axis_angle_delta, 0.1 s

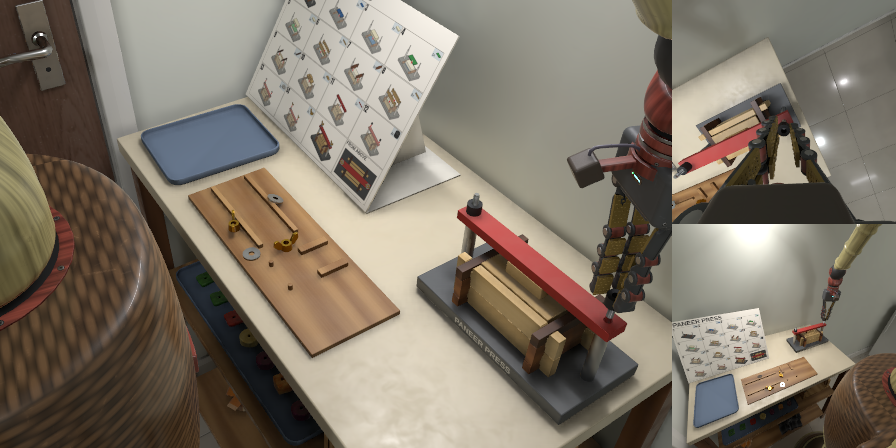R 641 -150 178, 0 0 -100, -26 -97 0, 18. Camera 140 -510 732, 32 69 -66, 91 -42 0

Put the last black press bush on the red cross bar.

position: 0.1 0.2 -1.2; rotation: -0.96 0.28 0.01 2.4; gripper: 1.2
